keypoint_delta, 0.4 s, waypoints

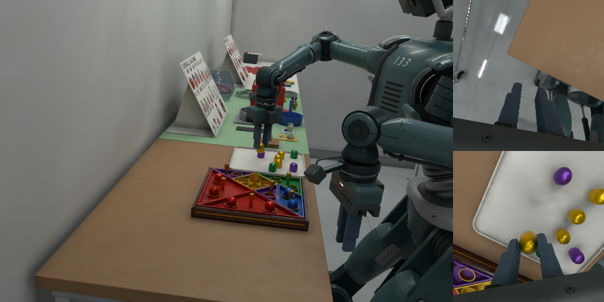R 142 436 1388, 0 100 0, 80 0 60, 24. L 242 395 731, 0 100 0, -13 0 99, 20. Base. Camera 517, 2 32 95, 100 -8 0

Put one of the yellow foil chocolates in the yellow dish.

R489467423505500503497500497 L500500500 B500500500
